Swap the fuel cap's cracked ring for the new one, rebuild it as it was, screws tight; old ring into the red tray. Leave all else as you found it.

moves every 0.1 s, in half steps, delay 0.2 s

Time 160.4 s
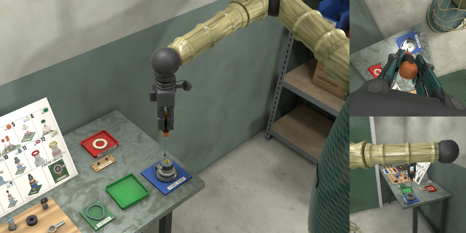C540 R500738524502600500506500400031e592661599

R501508498500532500500
R500502500500564500500
R500500500500586500500e504508502
R501498498502596501500
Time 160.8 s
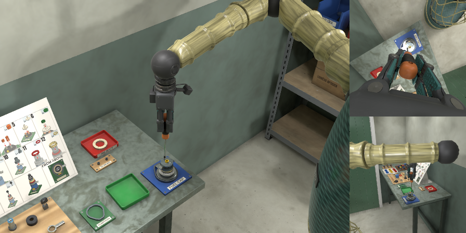C540 R500740524502600499482500402031e592662599

R501500498502600501500
R500500500502600501500
R500500500502600501500e504504502
R503500499502600501500
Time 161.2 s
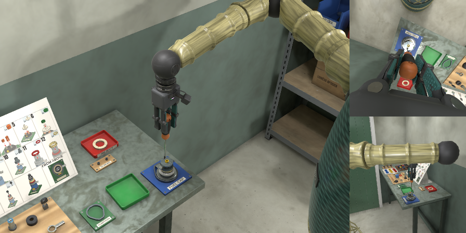C540 R500740524501600499415500447031e592662600

R503502499502602501500
R502502501500600500500e506504502
R501502498500600500500
R501502498502600501500
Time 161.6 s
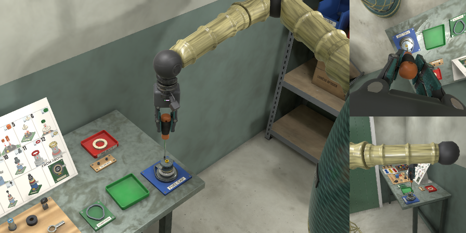C540 R501740524499600498401500512031e594663600

R501502498502600501500
R501502498500600500500e500510500
R501502498500598500500
R501502498500600500500
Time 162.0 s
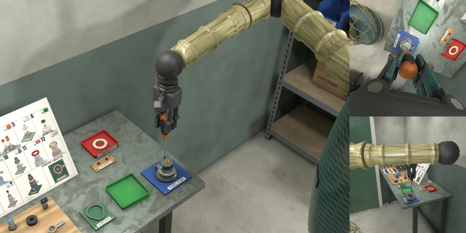C540 R501740524498600500436499576031e594663600

R501502498500600500500e496504498
R502502496502600501500
R502502496502602501500
R499502497500602500500
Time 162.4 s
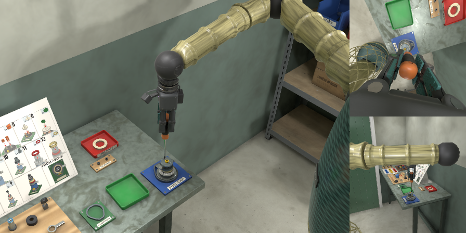C540 R501740524498600501515499599031e593664600

R498502499500600500500
R499502497500600500500e497512501
R501502498502600501500
R501502498502600501500
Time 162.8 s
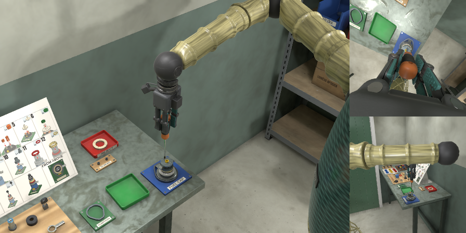C540 R501740524499600502573499568031e592664600

R498502499500600500500e494504498
R498502499500598500500
R500502500502566501500
R501502498502528501500
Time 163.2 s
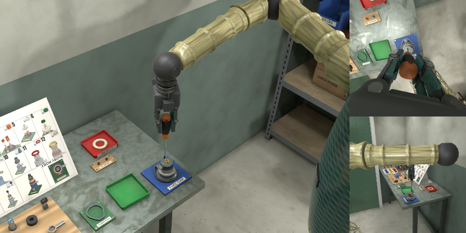C540 R501740524501600502600499500031e591665599

hold
hold
R500494500500482500500
R500488500498462499500e504502502
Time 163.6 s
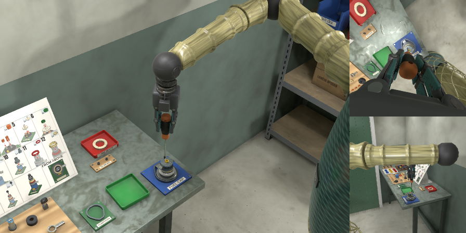C540 R501740524501600503599500487031e591664599

R501488498501434498500e500504500
R501496498501412498500
R501500498500402500500
R501498498498400499500
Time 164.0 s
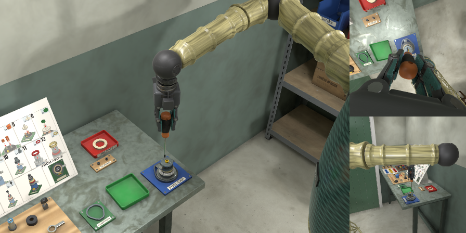C540 R501739524500600503594499533031e592665599

R503498499498400499500e507502503
R500498500498400499500
R500500500500400500500
R500498500500400500500
